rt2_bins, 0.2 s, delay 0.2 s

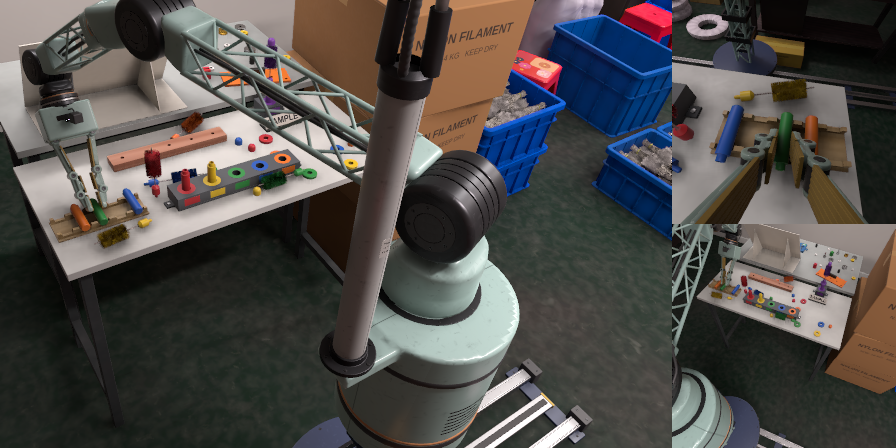R 817 353 806, -59 0 -81, 0 100 0, 20. Base. Camera -435 635 1858, 56 -49 -67, -57 -81 11

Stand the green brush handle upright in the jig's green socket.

0 128 128 140 128 127 128 234 128 128 128
